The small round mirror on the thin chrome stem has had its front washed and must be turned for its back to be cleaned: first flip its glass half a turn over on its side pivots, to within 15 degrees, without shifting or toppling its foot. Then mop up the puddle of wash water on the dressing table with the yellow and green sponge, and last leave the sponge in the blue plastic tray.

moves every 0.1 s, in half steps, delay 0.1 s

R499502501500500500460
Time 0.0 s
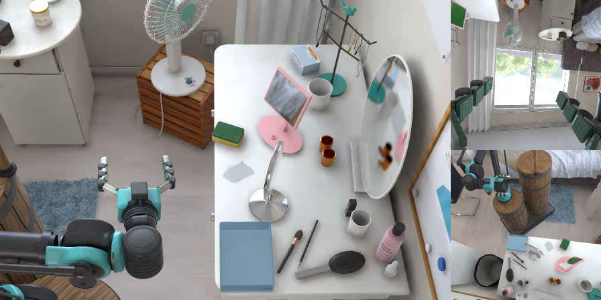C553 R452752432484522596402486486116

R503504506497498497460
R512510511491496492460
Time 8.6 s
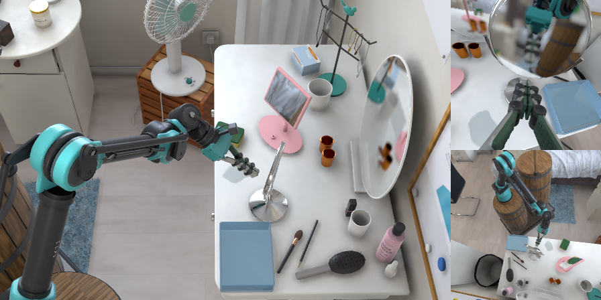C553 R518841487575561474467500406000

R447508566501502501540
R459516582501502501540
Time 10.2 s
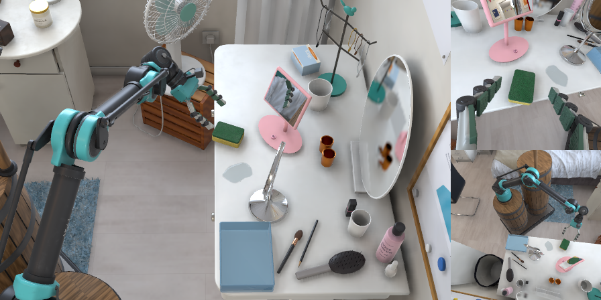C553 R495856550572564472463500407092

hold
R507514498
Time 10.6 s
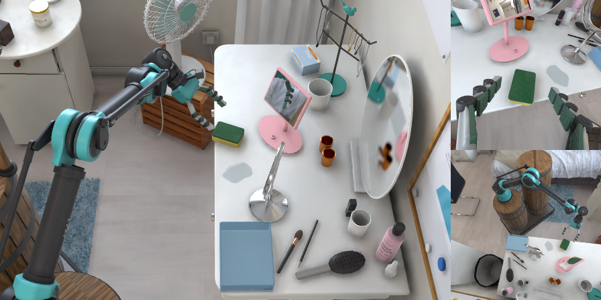C553 R497859550572564472464500407092

R526556486
R524558489
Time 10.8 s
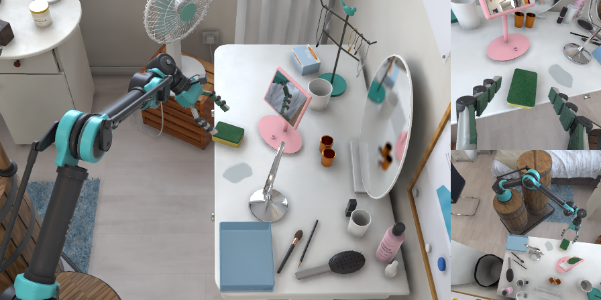C553 R500864548572564472464500407092

R517554494
R510542495
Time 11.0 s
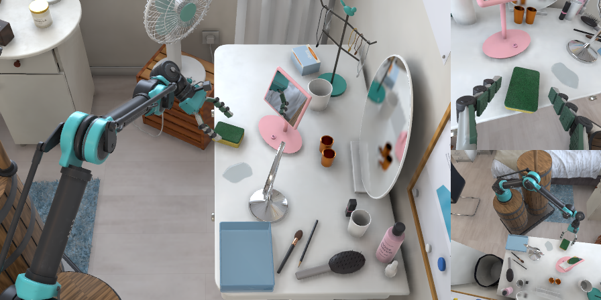C553 R502870547572564472464500407092

R506530497499500501460
R501516499499498501460
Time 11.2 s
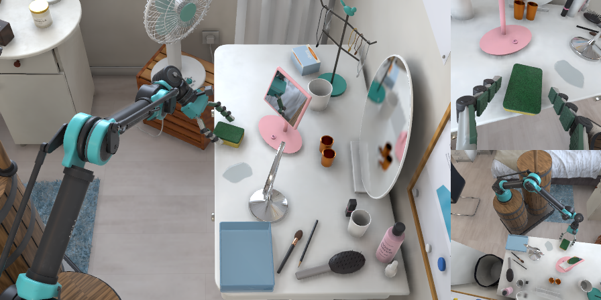C553 R503874547572564472464500407092

R500506500500500500460
hold
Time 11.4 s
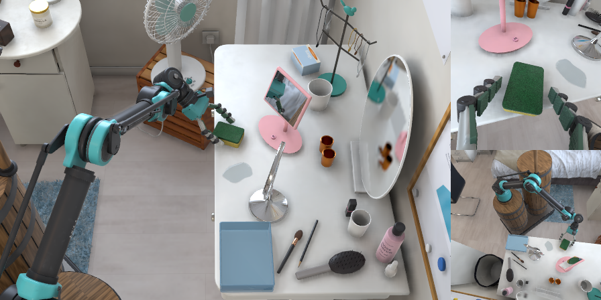C553 R503874547572564472464500407083

R497500500500500500460
R497502500500500500467
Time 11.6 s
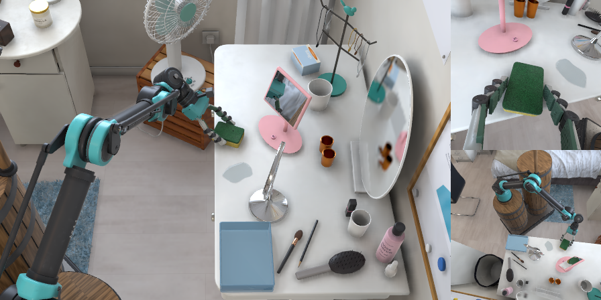C553 R503874547571564472464500407058

hold
R500502500
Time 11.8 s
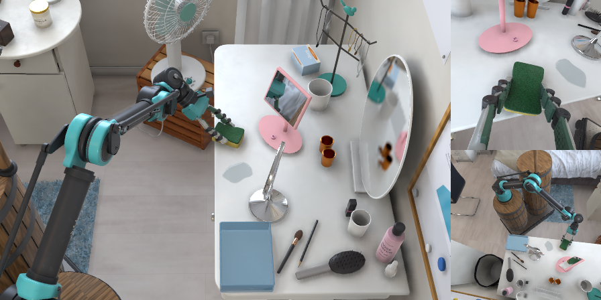C553 R503874547571564472464500407048

hold
hold
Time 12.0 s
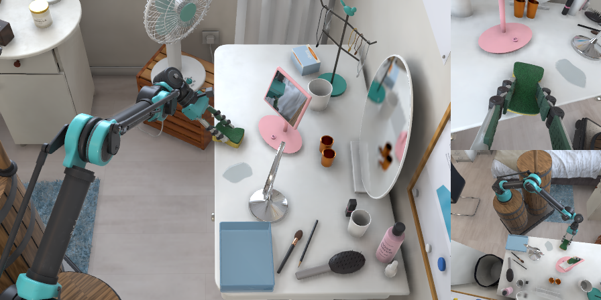C553 R503874547571564472464500407040

hold
R499484499500498500500
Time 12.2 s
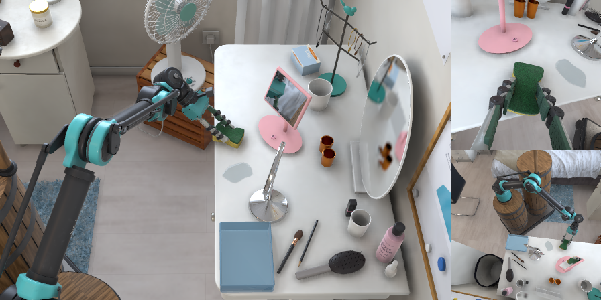C553 R503874547571564472464500407040

R500464497
R500454492500490500500
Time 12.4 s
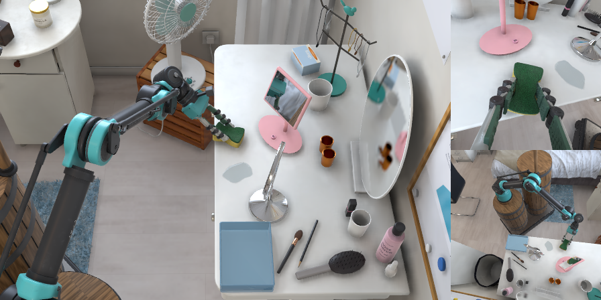C553 R504871547572564473464500407039

R499454483500482500500
R500464473500474500500
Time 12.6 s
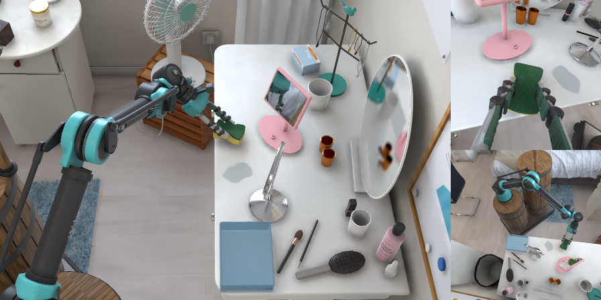C553 R504866545573564477471500404039

R502476469500468500500
R503488467501466499500
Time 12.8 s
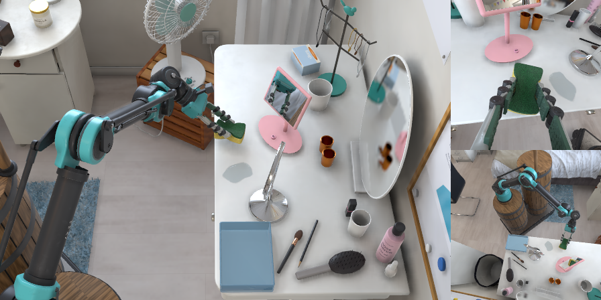C553 R504863542575564486482500402039

R502496466500464500500
R503502465500464500500
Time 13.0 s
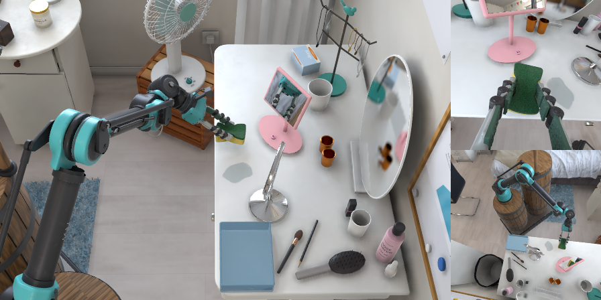C553 R505862538577564496495500400039

R503504465500464500500
R502506466500464500500
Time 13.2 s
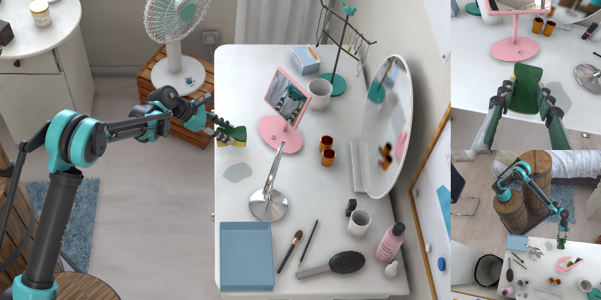C553 R505863534576564507509500400039

R501506463500464500500
R501506463500464500500
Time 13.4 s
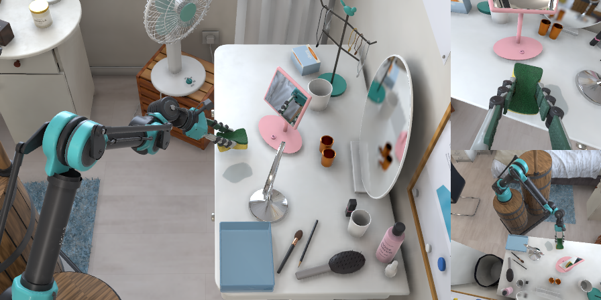C553 R506863530575564517522500403039

R501506463500464500500
R502506466500464500500
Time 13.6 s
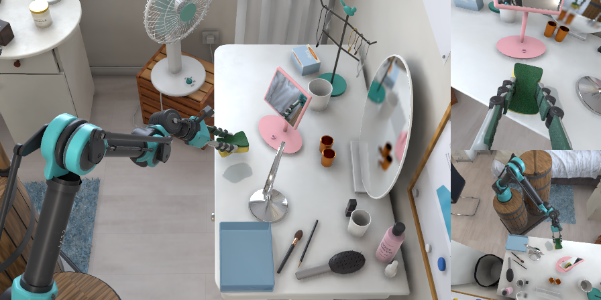C553 R506864526572564527535500406039

R502506466499464501500
R500506465499464501500
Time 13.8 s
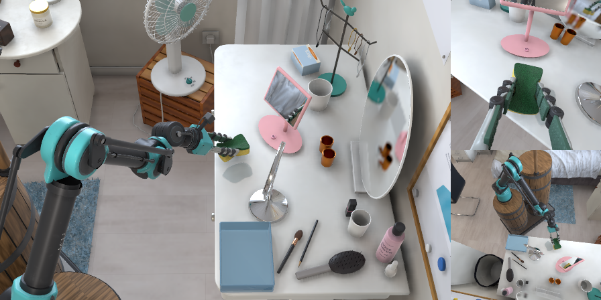C553 R507865523567564536548500412039

R500504465500464500500
R502504466500466500500
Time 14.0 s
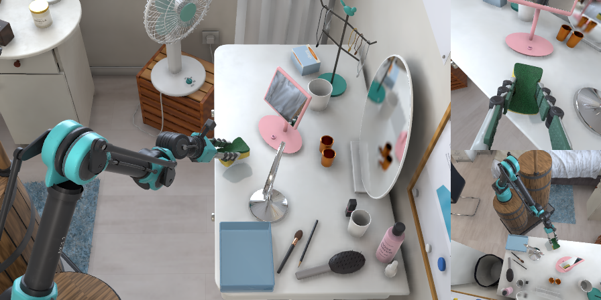C553 R507865519562564545559500419039

R500504470500468500500
R499504477500476500500
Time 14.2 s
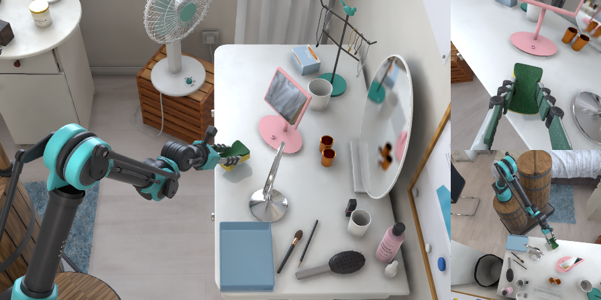C553 R507865516556564552568500427039

R498502485500484500500
R498502493
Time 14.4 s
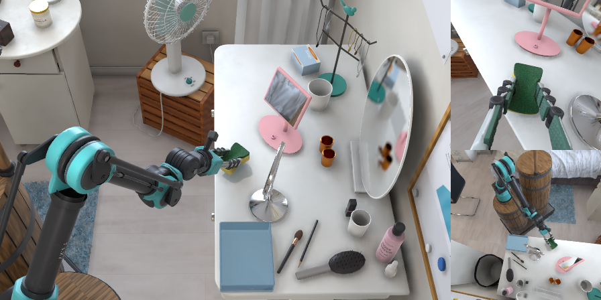C553 R507866514553564556573500431039

hold
hold
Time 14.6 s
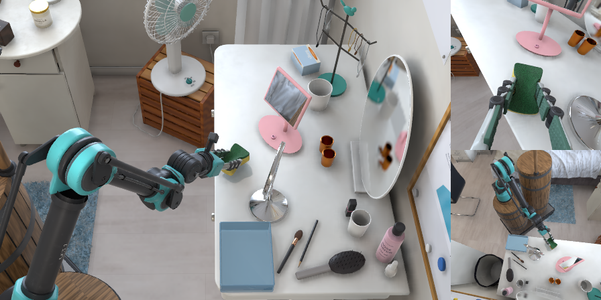C553 R507866513552564556573500432039

R499500501
hold
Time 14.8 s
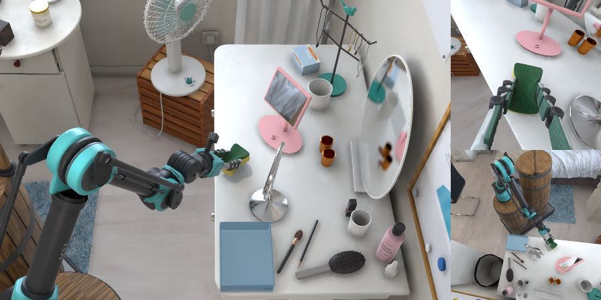C553 R507866513552564556573500432039

hold
R497518500
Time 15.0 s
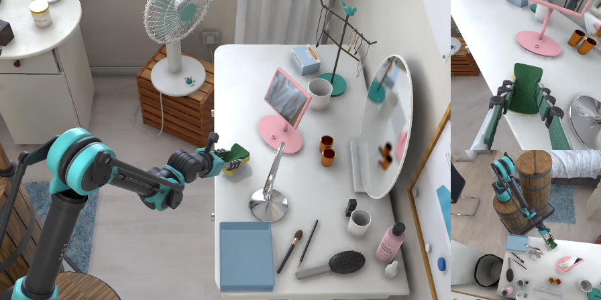C553 R507866514552564556573500432039

R497534500
R497542500
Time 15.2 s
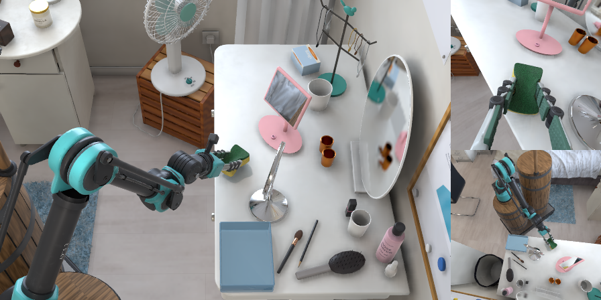C553 R507869514552564556573500432039

R500540500
R510528504
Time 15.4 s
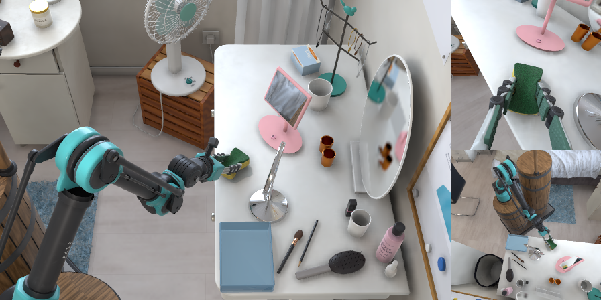C553 R507874514552564556573500432040

R520514505
R531508496
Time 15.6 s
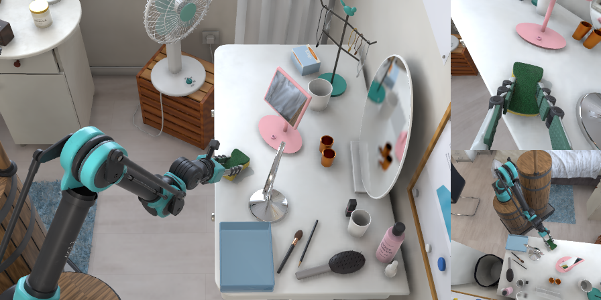C553 R509875514552564556573500432040

R536506484
R533504473
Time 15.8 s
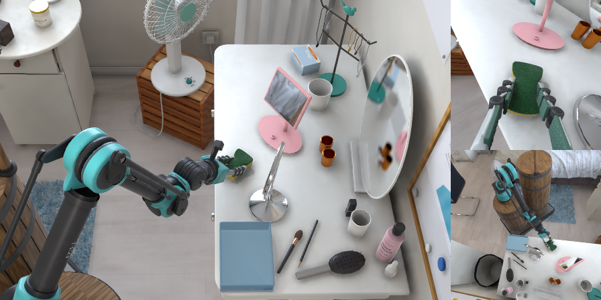C553 R513875513552564557573500432040

R524504465
R504504463
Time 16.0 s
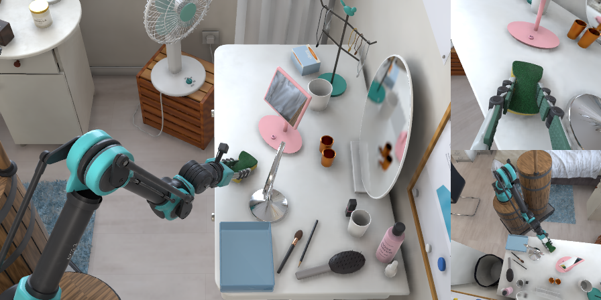C553 R515875509552564557573501432040

R486504468
R470502486
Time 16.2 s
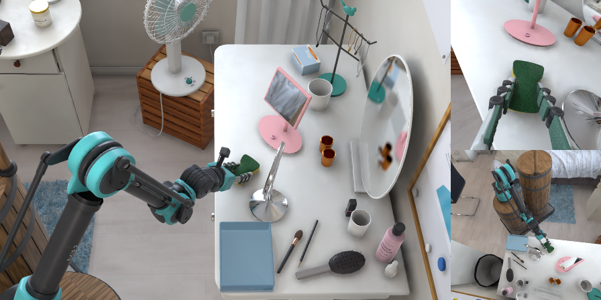C553 R515875506552564557573501432040

R461502504
R460504520
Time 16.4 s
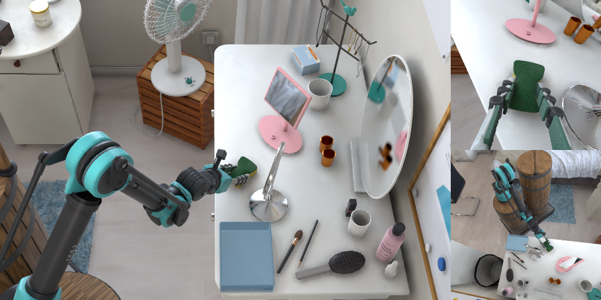C553 R511875506552564556573500432040

R466504528
R479504535
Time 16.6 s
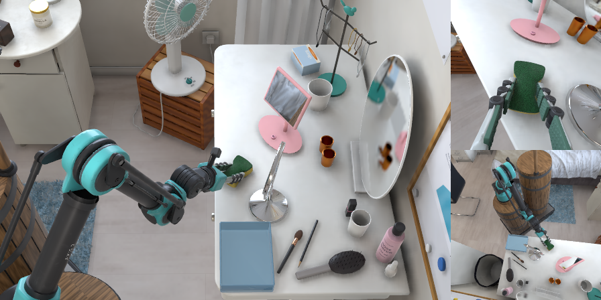C553 R508875509553564556573500432040

R496502534
R511502518
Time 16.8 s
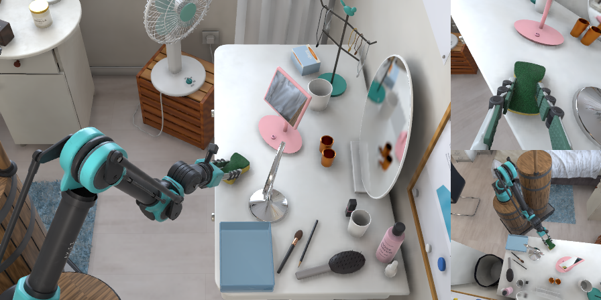C553 R507875512553564556573500432040

R523504499
R529504483
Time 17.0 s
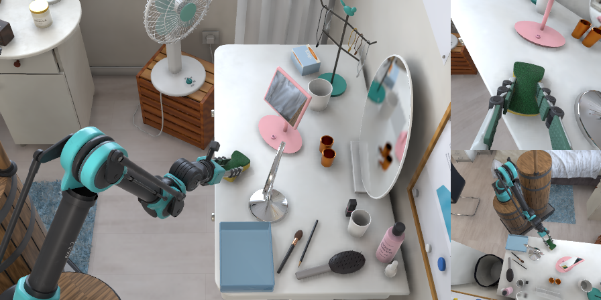C553 R509875512552564556573500432040

R532504475
R527502471
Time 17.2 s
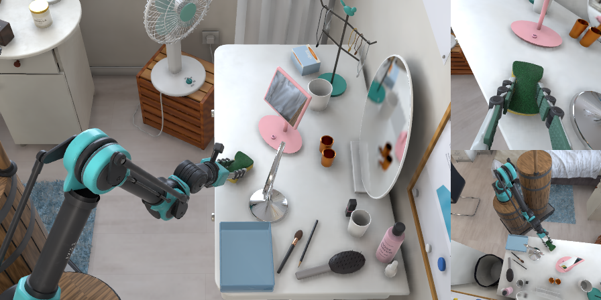C553 R513875510552564556573500432040

R519502471
R509502481
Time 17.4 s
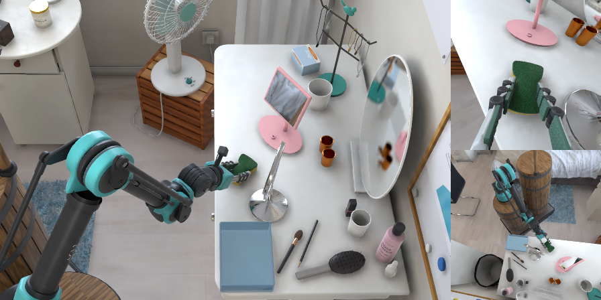C553 R515875507552564557573500432040

hold
hold
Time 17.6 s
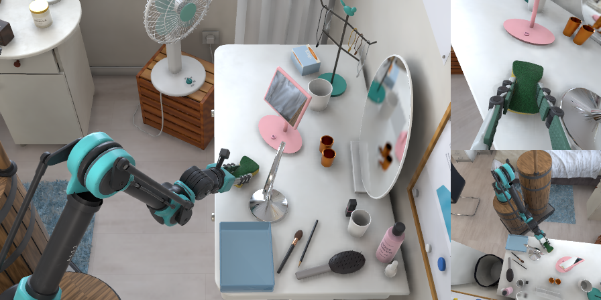C553 R515875506552564557573501432040

R500484497
R500460497
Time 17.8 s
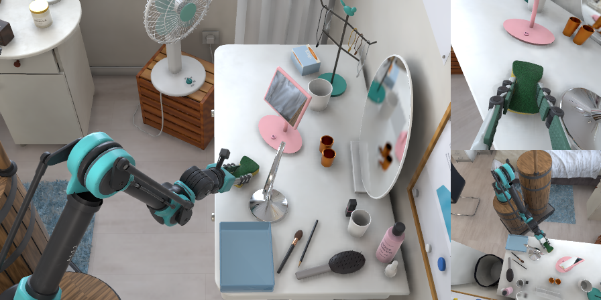C553 R516874506552564556573500432040

R495438487497502500500
R491428478499504501500
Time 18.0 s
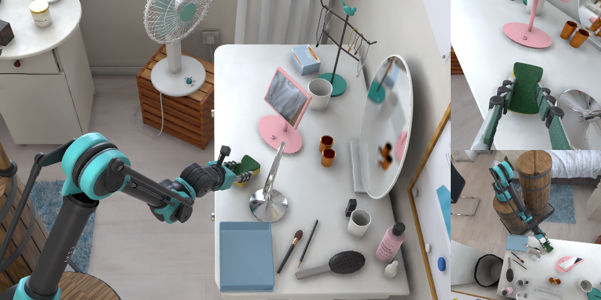C553 R516867505552565555573500432039

R484434452499510501500
R480446430499516501500
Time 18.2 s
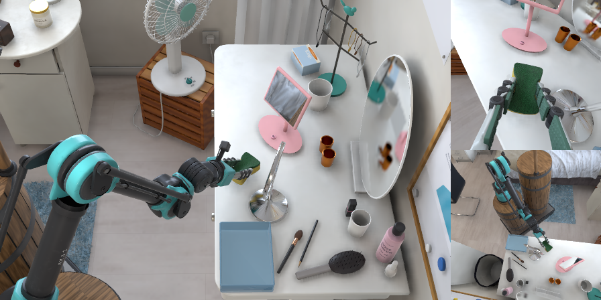C553 R514860500553566553571500429039

R475456412499520501500
R475464400497522503500
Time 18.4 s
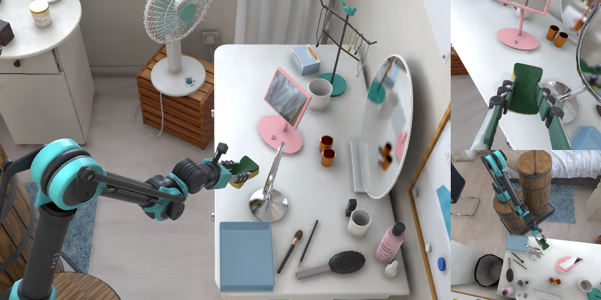C553 R512855491556567549566501424039

R479472396496522504500
R485480393497522506500
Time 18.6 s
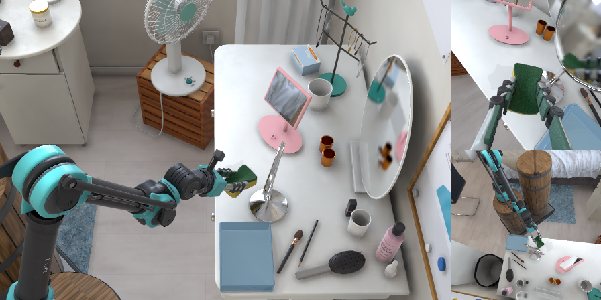C553 R510852480558568544559501420039

R494488391497524506500
R501496390496524504500
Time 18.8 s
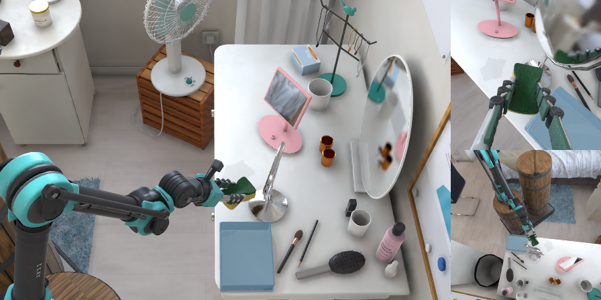C553 R509850468560570538552502415039

R510508389496524504500
R517516390496524504500
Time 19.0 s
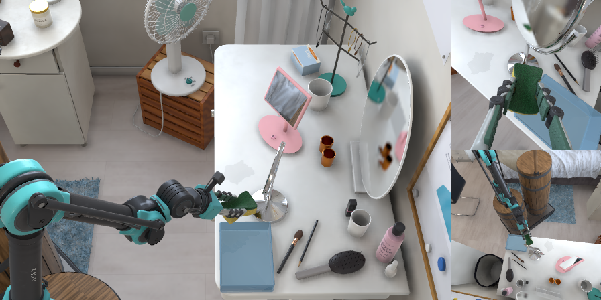C553 R510851456562572532545501411039

R520520399496524504500
R519518409494522503500
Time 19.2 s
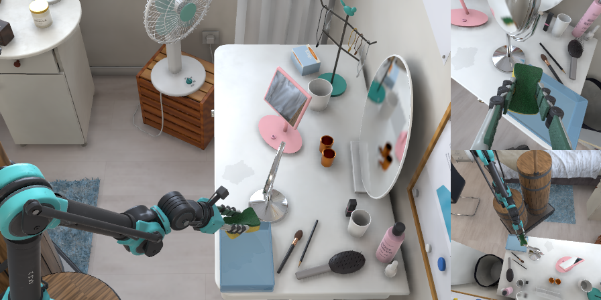C553 R512853445563573526537501407039

R516514430496516502500
R510510454497510503500
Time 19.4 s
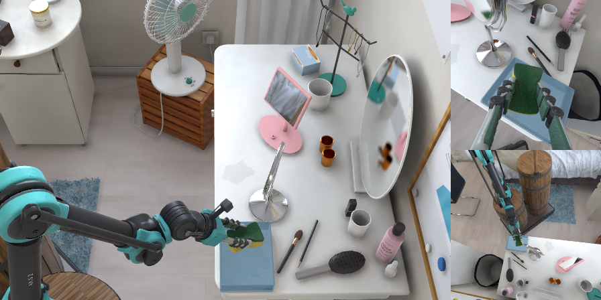C553 R514854437564574522532500405039

R503506479
hold
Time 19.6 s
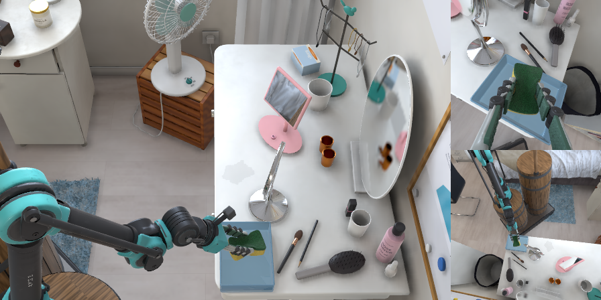C553 R515855434563575520530501405039

R500502500499502499500
R499500501
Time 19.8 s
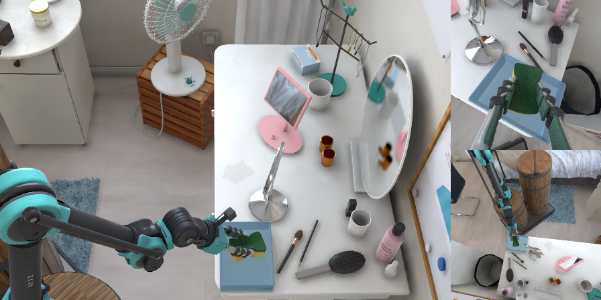C553 R515855434564575520529500404039

hold
R497502500
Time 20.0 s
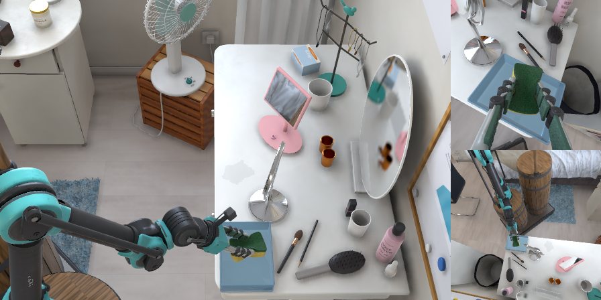C553 R515855434564575519529500404039

R497516500
R497530500
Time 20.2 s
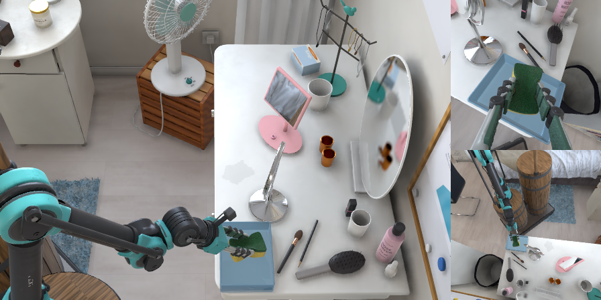C553 R515856434564574519529500404039

R499544501
R499554501
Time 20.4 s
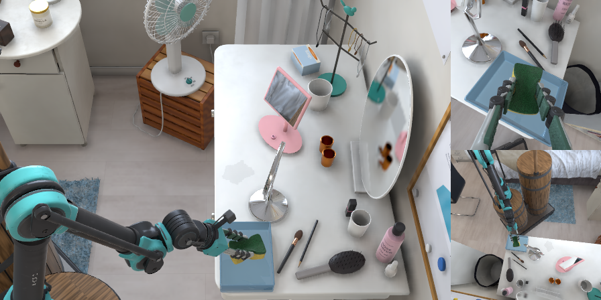C553 R515861434564574519529500404039

R499556501
R497550500
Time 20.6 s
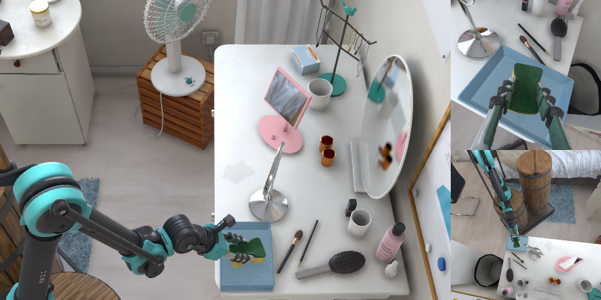C553 R515867434564574519529500404039

R497536500
R497524500500500500536
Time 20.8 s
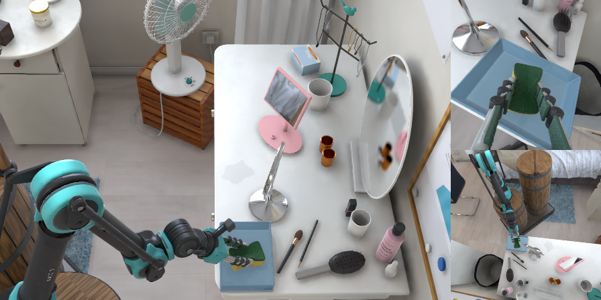C553 R515871434564574519529500404039

R497514500
hold
